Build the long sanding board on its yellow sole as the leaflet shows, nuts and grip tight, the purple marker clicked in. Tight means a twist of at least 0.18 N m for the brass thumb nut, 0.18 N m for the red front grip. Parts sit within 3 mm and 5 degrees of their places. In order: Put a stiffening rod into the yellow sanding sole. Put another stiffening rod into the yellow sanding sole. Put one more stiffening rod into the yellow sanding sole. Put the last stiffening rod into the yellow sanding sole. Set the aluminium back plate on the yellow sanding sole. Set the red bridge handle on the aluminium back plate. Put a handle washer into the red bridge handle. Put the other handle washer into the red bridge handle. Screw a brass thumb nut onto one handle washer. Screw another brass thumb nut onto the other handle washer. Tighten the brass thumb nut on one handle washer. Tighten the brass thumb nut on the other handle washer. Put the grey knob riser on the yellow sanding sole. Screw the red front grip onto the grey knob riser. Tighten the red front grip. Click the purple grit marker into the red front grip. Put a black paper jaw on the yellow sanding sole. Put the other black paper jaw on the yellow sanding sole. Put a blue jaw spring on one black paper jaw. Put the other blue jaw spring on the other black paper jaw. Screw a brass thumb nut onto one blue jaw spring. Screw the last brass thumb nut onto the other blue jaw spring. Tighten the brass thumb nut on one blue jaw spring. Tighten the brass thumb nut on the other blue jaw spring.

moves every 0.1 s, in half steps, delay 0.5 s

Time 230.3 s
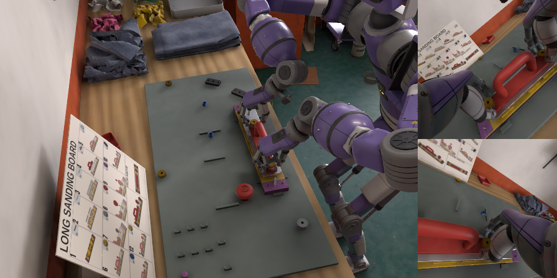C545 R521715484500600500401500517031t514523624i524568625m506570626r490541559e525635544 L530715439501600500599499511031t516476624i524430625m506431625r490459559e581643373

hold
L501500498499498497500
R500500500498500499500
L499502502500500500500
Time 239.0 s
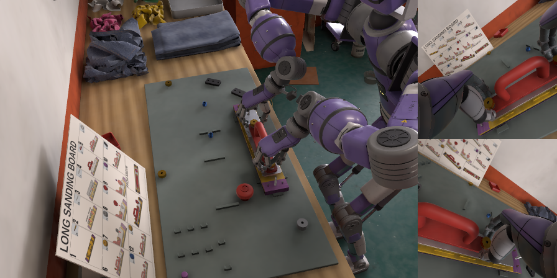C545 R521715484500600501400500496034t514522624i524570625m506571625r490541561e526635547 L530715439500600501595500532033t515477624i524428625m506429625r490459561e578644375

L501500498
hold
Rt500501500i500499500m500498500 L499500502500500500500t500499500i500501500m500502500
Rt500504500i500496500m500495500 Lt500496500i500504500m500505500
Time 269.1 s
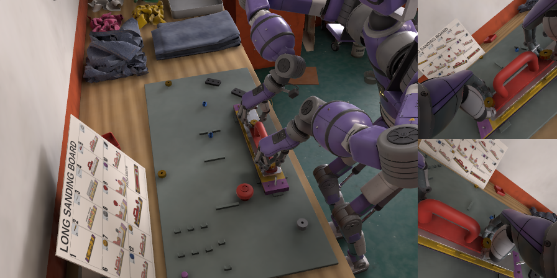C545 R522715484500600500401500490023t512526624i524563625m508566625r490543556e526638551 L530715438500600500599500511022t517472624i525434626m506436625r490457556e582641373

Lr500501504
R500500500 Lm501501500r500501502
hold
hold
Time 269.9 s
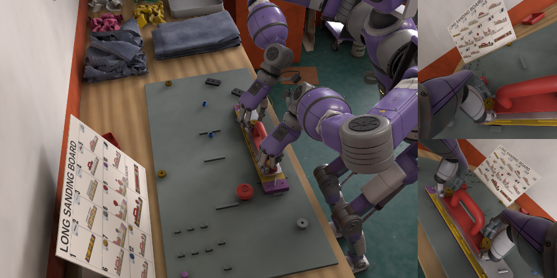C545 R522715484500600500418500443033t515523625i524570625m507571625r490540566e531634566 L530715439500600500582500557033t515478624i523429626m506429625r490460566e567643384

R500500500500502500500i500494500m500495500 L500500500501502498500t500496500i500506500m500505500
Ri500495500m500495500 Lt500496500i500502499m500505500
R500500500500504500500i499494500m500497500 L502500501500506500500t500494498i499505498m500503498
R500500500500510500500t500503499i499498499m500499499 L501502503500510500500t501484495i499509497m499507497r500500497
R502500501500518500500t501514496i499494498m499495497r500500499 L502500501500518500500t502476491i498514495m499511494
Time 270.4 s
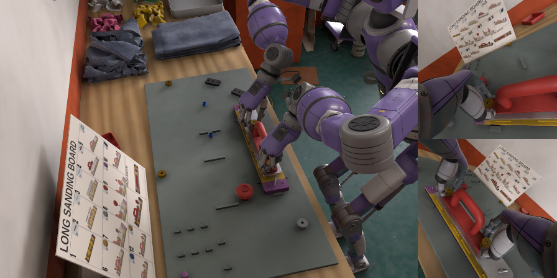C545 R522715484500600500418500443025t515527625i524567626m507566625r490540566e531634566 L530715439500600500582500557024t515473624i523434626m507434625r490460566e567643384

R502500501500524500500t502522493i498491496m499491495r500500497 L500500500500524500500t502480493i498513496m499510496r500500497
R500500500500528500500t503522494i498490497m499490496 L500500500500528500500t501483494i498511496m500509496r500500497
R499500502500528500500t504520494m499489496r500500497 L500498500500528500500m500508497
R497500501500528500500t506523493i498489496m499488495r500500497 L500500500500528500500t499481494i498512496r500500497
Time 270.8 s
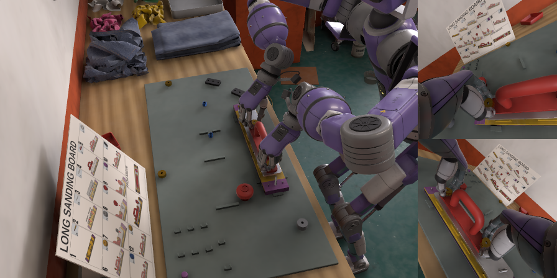C545 R522715484500600500417500444021t515526625i524562626m507562626r490540566e531634566 L530715439500600500583500555019t515471625i524437626m507437626r490460566e568643383

R499500502502528501500t507525491i498488495m499486494e489500471 L499500502500528500500t499479492i498514495m500509496r500500497e524494480
R499500502502530501500t508528490i498487495m500485494r500500497 L501498503502528501500t498476491i498515495m500510496
R498500504500530500500t508528489m500485493r500501497 L501498503502530501500t498475490m500510495r500499497
R498500504500530500500 L500500500500530500500t497475490i497516494e527494484
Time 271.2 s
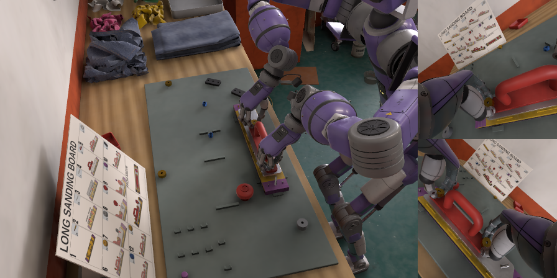C545 R522715484500600500409500458017t512529624i524561625m506563625r490541564e530636563 L530715439500600500591500542016t517469624i524437626m506438625r490460562e571642380

R499500502500530500500r500501497 L499500502500530500500
R499500502500530500500 L500498500500528500500t496475490r500499499
R499500502500526500500 L502498501500526500500
R499500502502518501500t510527490m498484493r500501499 L500498500500518500500
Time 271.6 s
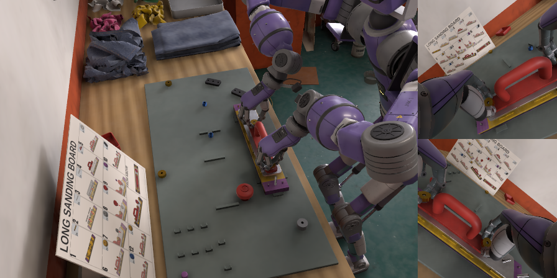C545 R522715484500600500403500477016t513530624i524559625m506563625r490541560e527637557 L530715439500600500597500523016t519469624i524437625m506439624r490460559e577642376

R499500502
Rt512527490 Lt494475490m500510496r500499499
hold
hold
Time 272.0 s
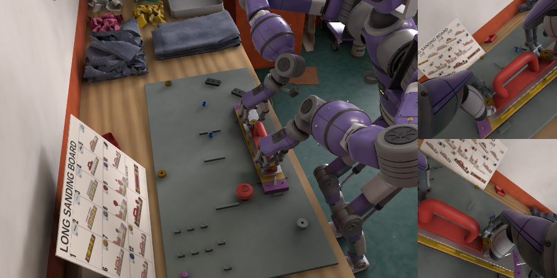C545 R522715484500600499400500498016t511530624i525559625m507563625r490542557e526639552 L530715439500600500600500502016t519469624i523437625m506439624r490458557e582641373

Rt513528489i496488495
hold
L501498503t493475490
hold
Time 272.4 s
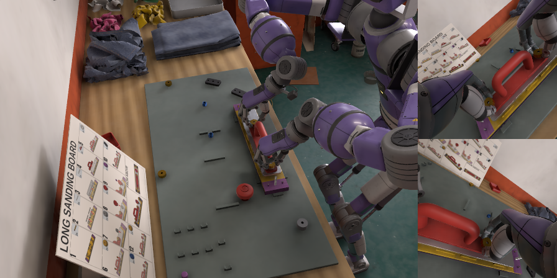C545 R522715484500600500400500506015t510530624i525559625m505562625r490543556e525639549 L530715439500600500600500495016t519469624i523437625m506439624r490457556e584641372

hold
Rt514528489i497487495
L500498500t493476490
Rt507515496i498493498m500492497 Lt496487496i499508498m500505498
R499500502500500500500t499500500i500499500m500499500 L500498500500500500500t501500500i500501500m500501500
R499500502500496500500t499499500i500501500m500501500 L500498500500496500500t500501500i500499500m500499500
R499500502500490500500t500499500i500502500m500502500e501488512 L500498500500490500500t499501500i500498500m500498500
R501500503500472500500t501499500i500502500m500502500 L501498503500474500500t499501500m500497500e477498512
R502500501500450500500t500498500i500503500m500503500 L501498503500452500500t499502500i500498500m500497500
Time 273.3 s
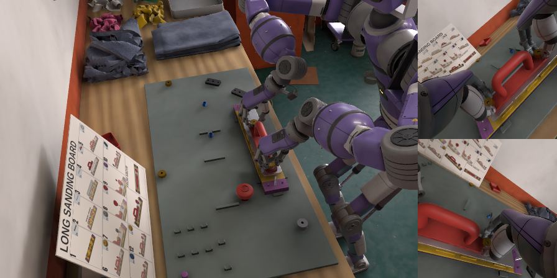C545 R522715484500600500400500505016t512530624i524559625m505562625r490543556e525639549 L530715439500600500600500495016t518469624i523437625m506438625r490457555e584641372

R500500500501436498500t502494500i500509500m500507500r500499504 L498500504500436500500t498506500i500495500m500493500r500502504e436498543
R499502502499432497500t503495500r500498506 L499502502500432500500r500503506
R500500500498444499500t503497500m501504500r500497507 L500500500498444499500t498504500m501496500r500503507
R500498500497472501500t502500500r500499505 L500500500498472499500t498501500r500501506
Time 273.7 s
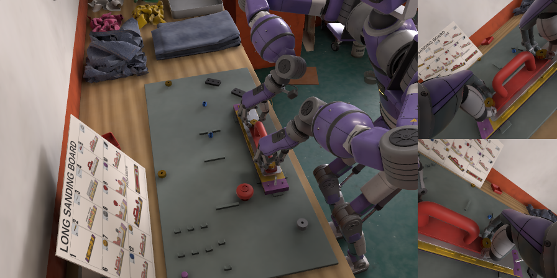C545 R521715484500600500400500500021t511527624i524561625m505564625r490543556e526639550 L530715439500600500600500501021t519471624i524435626m506436625r490457555e583641372

Rr500500504 L500502500r500500505
hold
R501500498500500500500r500500502
R500500500
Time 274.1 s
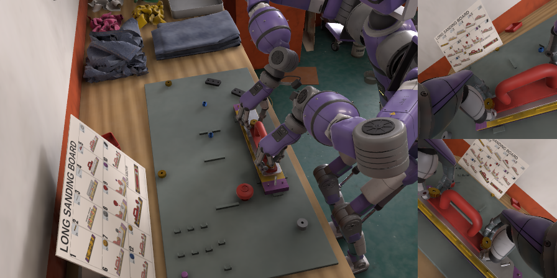C545 R521715484500600500410500457033t513522624i524570625m505570626r490541560e529636561 L530715439500600501590500543031t517477624i524430626m506430625r490459560e572641380

hold
hold
L500502500
hold
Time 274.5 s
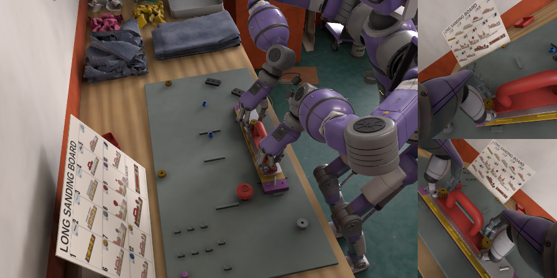C545 R522715484500600500413500450033t514523624i524571625m506571626r490540565e531636565 L530715439500600500587500550032t515477624i524429626m507429625r490460566e569642382

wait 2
Rt501505500i500495500m500494500 Lt500495500i500507499m500505500
hold
Rt500505500i500495500m500494500 Lm500505500
Rt500504500i499494500m500494500 Lt500496500i500505500m500505500
Rt500499500i500495500m500494500 L501500498500502500500t500497500i500499500m500505500
R500500500500502500500i500494500m500494500 Lt500496500m499500500
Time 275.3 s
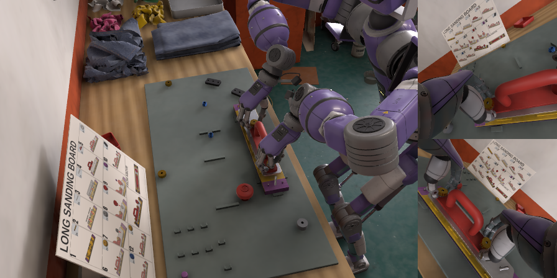C545 R522715484500600500413500450033t514523624i524571625m506571626r490540566e530636565 L530715439500600500587500550032t515477624i524429626m507429625r490460566e569642382

R500500500500506500500t500501500i500499500m500498499e498496490 L500500500500504500500t500491498i499504499m499504498r500500499
R502500501500510500500t501513497i499496498m500495497r500500499 L500500500500510500500t501481494i499510498m499509496r500500497
R502500501500518500500t502523493i498490496m499490494r500500497 L500500500500518500500t502473490i498515496m500514494
R502500501500524500500t503529489i497486494m499485492 L501500498500524500500r500500497
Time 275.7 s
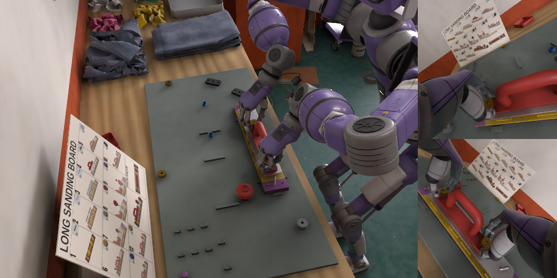C545 R522715484500600500413500450023t515527625i524565626m506564626r490540566e530636565 L530715439500600500587500550022t515472624i524436625m507435625r490460566e569642382

R500500500500526500500t503524492i498488496m499486494r500500497 L501500498500526500500t501476491m500512495r500500497
R500500500500528500500t505525491i498487495m499485493r500500497 L500500500500528500500t499480493i498510497m500510496e524490480
R500500500500530500500t506527490e490498469 L500500500500530500500t498477492i498512496m499511496r500500497
R500500500500528500500r500500497 L500498500500528500500t497475490i498513495m499512495r500499497
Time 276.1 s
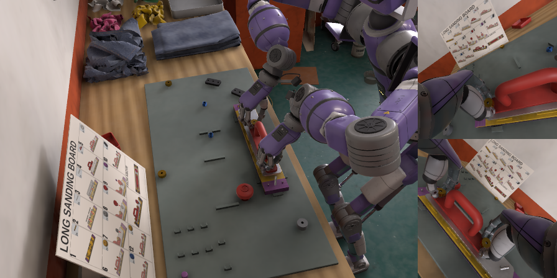C545 R521715484500600500411500454020t515527625i524562626m506562626r490540566e530636564 L530715439500600500589500546018t516470624i524437625m506436625r490460565e570642381

R500500500502528501500t506523492i497489496m500486494r500501497 L500500500500528500500t497473489i498514495
R499498502503530499500t507526490i497488495m500485493 L500500500502528501500r500499498
R499498502501530498500r500501497 L500498500502530501500t496474489m501511495r500499498
R500500500500528500500r500501498 L500498500500528500500
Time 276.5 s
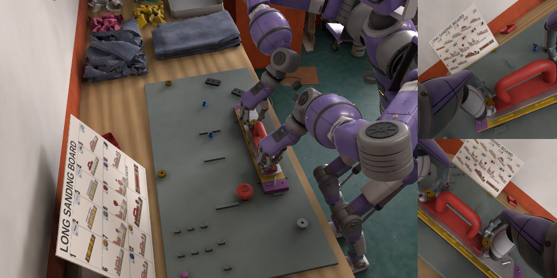C545 R522715484500600499404500471017t513529624i524561625m506562625r490540562e528638560 L530715439500600500596500529016t519469624i524438625m506438625r490460561e574641378

R499500502500528500500t509526491i497488496 L500500500500530500500
R499500502500526500500 L499500502500528500500t494474490i498515495r500499499
R499500502500518500500t512526490r500501499 L499498502500518500500
Lt492474490m500510496
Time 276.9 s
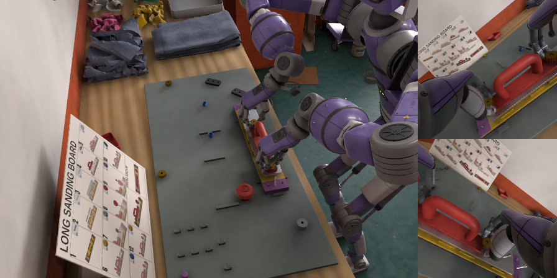C545 R522715484500600500400500492016t512530624i525560625m506562625r490541558e526638553 L530715439500600500600500509015t519469624i524437625m505439625r490459558e580640374

hold
Rt514527490
Rt511521494i497492497m500488495 Lt494480493i498512496m500507497
Rt504507499i499497499m500496499 L499500502500500500500t497493498i499504499m500502499
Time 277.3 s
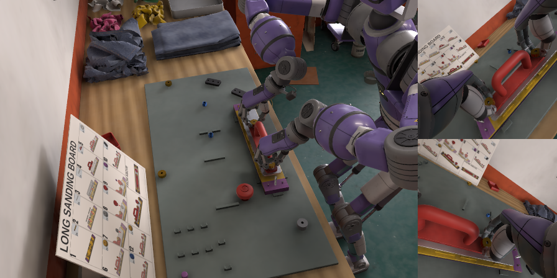C545 R522715484500600500401500511015t509530623i525559624m506562625r490542556e525640549 L530715439500600500599500489015t520468624i524437625m506439624r490458556e585640371

Rt500499500i500501500m500501500 L499500502500498500500t500501500i500499500m500499500
Rt500499500 L501500503500492500500t500501500i500499500m500498500
Rt501499500i500502500m499502500 L501500503500482500500t499501500i500498500m500498500
R502500501t501498500i500502500m500502500 L499500502500454500500t499502500i500498500m500498500e458500525
Rt502495500i500507500m500506500r500499502 L499500502500424500500t499505500i500495500m500494500r500501502
Rt504492500i500511500m500508499r500499505 L499500502500408500500t497507500i500495500m501491500r500501505e416512558
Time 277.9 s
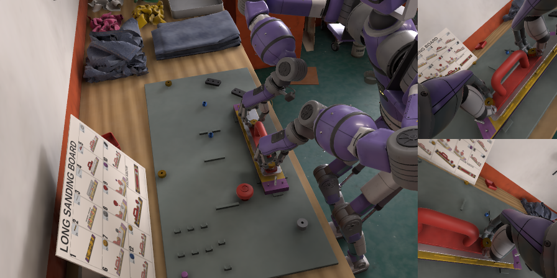C545 R521715484500600500401500514017t509529624i524559625m506562626r490543556e525640548 L530715439500600500599500486017t520470624i524436626m505439625r490457556e586640371

Rt504495500i499511500r500497506 L500500500500410500500t496505500m501494500r500501506
Rt504498501i499506501m500504500r500498507 L495496502499442502500t496502500r500501505
Ri499501500r500499505 L496500500r500501505
Rr500500504 Lr500501504
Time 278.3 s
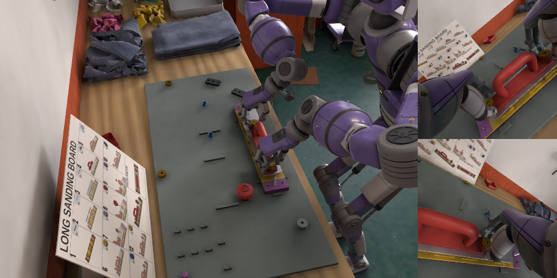C545 R522715484500600500401500514022t509527624i525562625m506565626r490543556e525640548 L530715439500600500600500510022t520472625i524434626m505436625r490457556e582641373

Rt501500500i500499500 Lr500501503
L493500497t499496500i500504500m500502500
L492498494t500494500i500506500m500504500r500500501
L490498493497490488500i500506500m500504500
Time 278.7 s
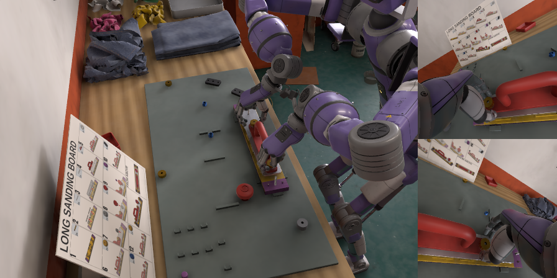C545 R521715485506600496401506516037t513521624i524573625m506572625r490540563e526641552 L531715440494600504585503552033t516478625i524429626m506429625r490459562e571644380

Lt500495500i500506500m500504500
Lt500495500i500506500m500504500
Lt499500500i500506500m500504501
L494498495497492488500i500501499m500504500
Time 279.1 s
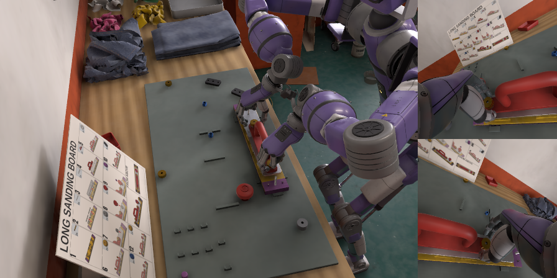C545 R521715484506600497401506516036t515521625i524572625m506573626r490540566e526640551 L531715440494600501585504553030t515476625i524431626m506430625r490460565e569644382

L494500495497494488500t500497499i499504499m500501500e491488509
L495500498500498487500t501485496i499508498m500504498r500500499e495486506
L495500498499508488500t502475492i498513496m500508496r500500497
L497498497499516488500t503469488i497516494m499512494
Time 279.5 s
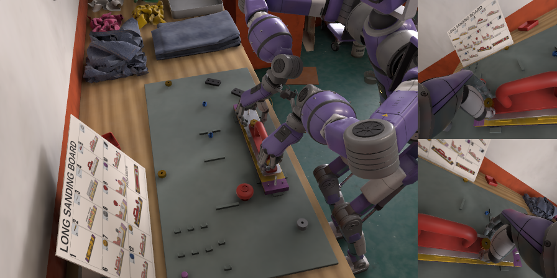C545 R521715484506600497402506517037t515521625i524572625m506573626r490540566e526640551 L530715439494600501585504553020t515471625i524437626m506435625r490460566e569644382

L497498497501520489500m499511495r500500497
L497498497502524492500i497516494r500500497
R500502500 L497498497502526495500t501471489m500509496
L497498497502526495500t499471489r500500497e529490480
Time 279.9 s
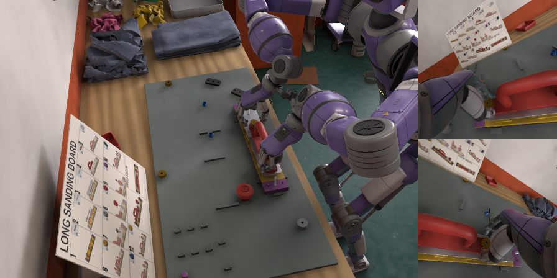C545 R522715484506600497402506516037t515521625i524572625m506573626r490540566e526640550 L530715439495600500587504549018t515471625i524439626m506437625r490460566e569643382

L497498497502526496500
L497498497501528498500t497471488r500499497
L499498497500528500500
L500498496500528500500
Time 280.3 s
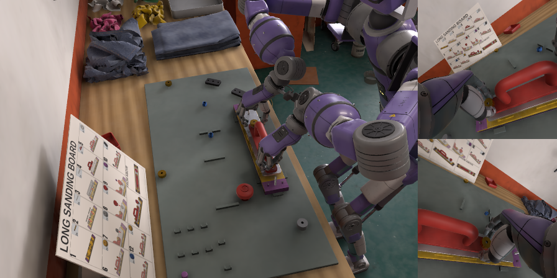C545 R522715484502600499401502515037t515521625i524572625m506573626r490540566e525640549 L530715439498600499594502534016t518470624i524439626m505439624r490460562e573643379

L500498496500530500500t494472489r500499498
L499498497500528500500e524490487
L499498497500518500500
Lt492472489r500499499
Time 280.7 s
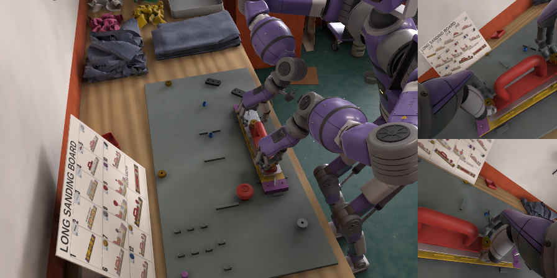C545 R522715484500600500401500514037t515521625i524572625m506573626r490540566e525640548 L530715439500600500599500515015t520470624i524439626m505439624r490459558e578641375

hold
hold
Lt496479493i498513496m500506498
Lt498493498i499505499m500502499
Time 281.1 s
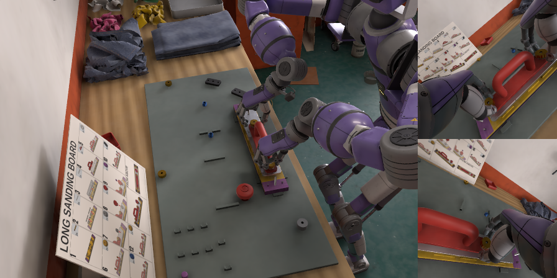C545 R522715484500600500401500514037t515521625i524572625m506573626r490540566e525640548 L530715439500600500600500496015t520469624i524438626m505440624r490458556e583641372

Lt501500500i500499500m500499500
Lt500501500i500499500m500498500
Lt500501500i500498500m500498500
Lt499501500i500498500m500497500
Lt498504499i500494499m500494500r500501502
Lt496508499i499491499m501491501r500501505
Li499493499r500501506
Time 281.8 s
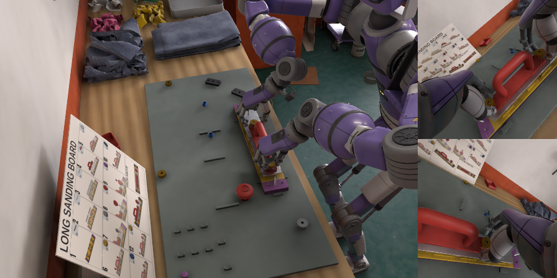C545 R522715484500600500401500514037t515521625i524572625m506573626r490540566e525640548 L530715439500600500600500494017t520471625i524437627m505439624r490457556e584640372

Lt497504500r500501505
Lt498500500r500501505
Lr500501504
Li500501500m500499500r500501503
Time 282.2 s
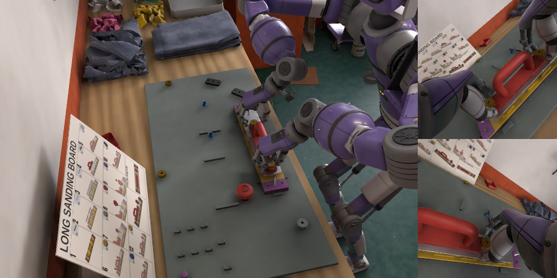C545 R522715484500600500401500514037t515521625i524572625m506573626r490540566e525640548 L530715439500600500600500494025t519474625i524433626m505434624r490457556e584640372

hold
hold
R500486500e502484501 Lt500499500m500501500
R499468502e505472504 Lt501491499i500504499m500505499r500500499
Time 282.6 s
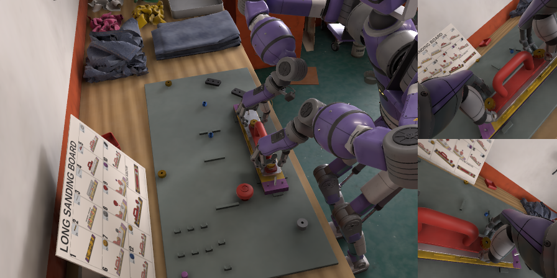C545 R522715484500600500401500514037t515521625i524572625m506573626r490540566e525640548 L530715439500600500600500494036t515479624i523427625m506428625r490459563e584640372

R492444507500496500500 Lt500497500i500501500m500501500r500500501
R481430518500492500500 Lt501490498i500506499m500505499r500500499
R461428533500484500500 Lt499504501i500499501m500498501r500500501
R443438547500476500500 L500500500500498500500
R430454556500472500500e546484602 L498500499500492500500t499506501
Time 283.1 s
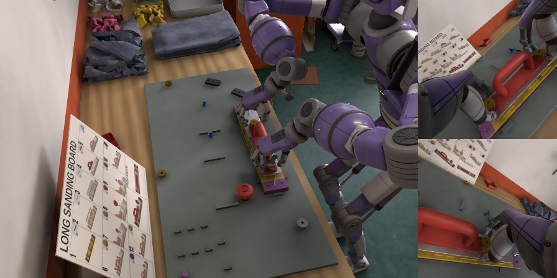C545 R522714484500600500401500514037t515521625i524572625m506573626r490540566e525639548 L530715439500600500600500494035t515479624i523428625m506428625r490460565e584640372

R425464563500472500500e550494598 L499500502500482500500t500502500
R424476566500474500500e549502582 L501500503500464500500
R425484563500478500500 L501500503500446500500
R437492552500486500500 L501500503498438499500
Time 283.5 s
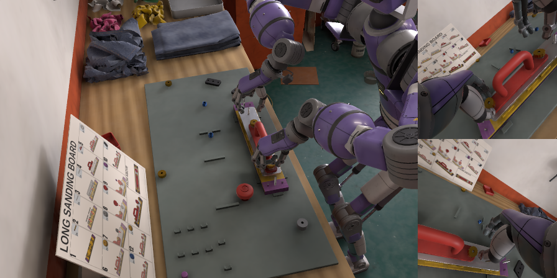C545 R517701488500600500400500508037t515521625i524572625m506573626r490540566e529631557 L530715438500600500600500494025t516472623i523432625m506432625r490460565e584640372

R454496538499492502500 L501500503498442499500e442506544
R475498521 L501500503500462500500
R492500507 L500500500499484502500
hold
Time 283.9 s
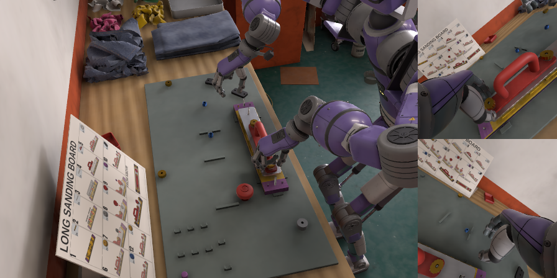C545 R502693500500600500401500488037t515521625i524572625m506573626r490540566e538629577 L530715439500600500600500508033t515477624i523429626m506429626r490460566e581641374

L500500500
hold
hold
Lt500495500i500506500m500506500
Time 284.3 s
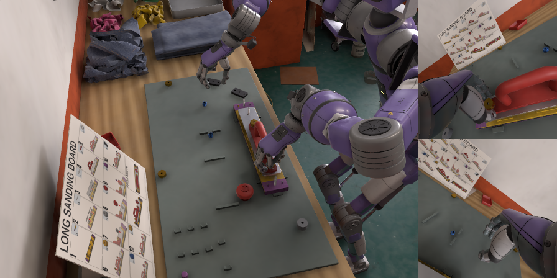C545 R492692509500600499402500481037t515521625i524572625m506573626r490540566e543631584 L530715439500600500589500545033t515477624i523429626m506429626r490460566e571642381

L502500501501502498500
Li500506499
L500500500t500496500i500506499m500506499
Lt500496500i500504500m500506500
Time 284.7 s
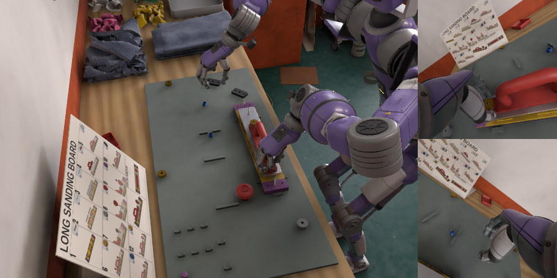C545 R492692509500600500402500481037t515521625i524572625m506573626r490540566e543631584 L530715439499600500589501546033t515477624i523429626m506429626r490460566e570643381

L500500500500502500500i501500500m500501500
L502500501500504500500t500495499i500502499m500502499
L502500501500510500500t501484495i499508497m500507496r500500497
L500500500500518500500t502475491i498513496m500513494
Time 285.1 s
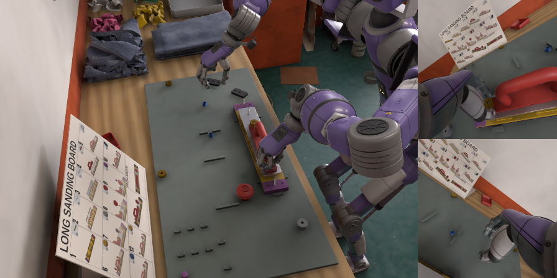C545 R492692509500600500402500481037t515521625i524572625m506573626r490540566e543631584 L530715439500600500589500546022t515472624i524435625m506434626r490460566e570642381

L500500500500524500500t502474490i497514495m500514494r500500497
L500500500500526500500t501474490i497515495m500514494r500500497
L500500500500528500500r500500497
L500500500500530500500t499478492i498513496m499513495
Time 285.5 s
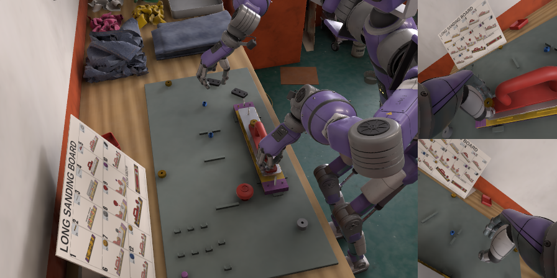C545 R492692509500600500402500481037t515521625i524572625m506573626r490540566e543631584 L530715439500600500590500544020t515471624i524436625m506436626r490460566e571642381

L500500500500530500500t498476491i498513496r500500497e525490485
L500500500502528501500t497474489i498514495m499513494
L500500500502528501500t497474490r500499497
R500500500 L500500500500528500500m501512495
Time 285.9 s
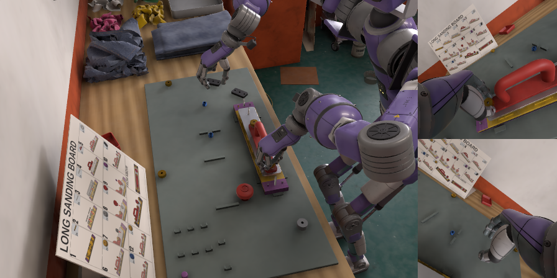C545 R492692509500600500402500481037t515521625i524572625m506573626r490540566e543631584 L530715439500600500596500528017t518469624i524437625m506437625r490460562e574642378

L499498502500530500500
L499498502500530500500t496474490r500499499
L501500503500526500500
L501500503500516500500t493474489m500510495r500499499
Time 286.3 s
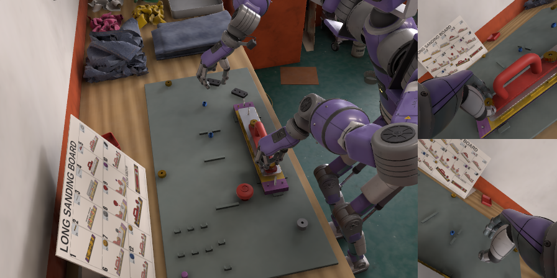C545 R492692509500600500402500481037t515521625i524572625m506573626r490540566e543631584 L530715439500600500600500507016t519469624i523437625m505439625r490460559e580641374

L501498503502508501500
hold
Lt491474489m500510496r500499500
Lt494481493i499511497m500507497
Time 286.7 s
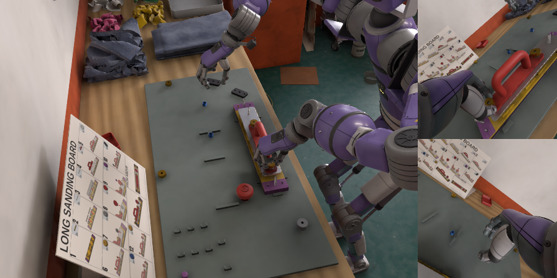C545 R492692509500600500402500481037t515521625i524572625m506573626r490540566e543631584 L530715439500600500599500487015t521469624i523437625m506440625r490458557e585641371

Lt497493498i500504499m500503499
Lt500501500i500499500m500499500r500501500
Lt500501500r500501500
Lt500502500i499498500m500498500
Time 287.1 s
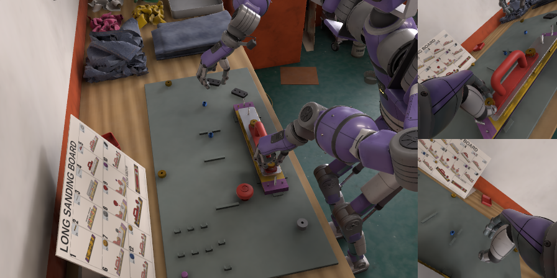C545 R492692509500600500402500481037t515521625i524572625m506573626r490540566e543631584 L530715439500600500598500482015t521469624i523437625m506439625r490457556e587641371

L501500503t499502500i500498500m500498500
Lt498505500i500494500m500493500r500501501
Lt496507500i500493500m501490500r500501505
Lt496506500r500502506
Lt496503500m500496500r500502506
